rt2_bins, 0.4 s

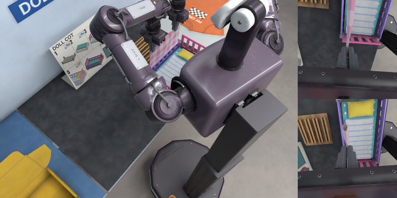R 519 -186 306, 0 0 -100, -96 -29 0, 2. L 465 -9 306, 0 0 -100, -96 -29 0, 3. Base. Camera -198 466 1203, 42 -29 -86, -56 -83 0

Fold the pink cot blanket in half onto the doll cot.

0 130 129 85 128 128 130 243 130 129 85 128 128 130 242 128 128 128
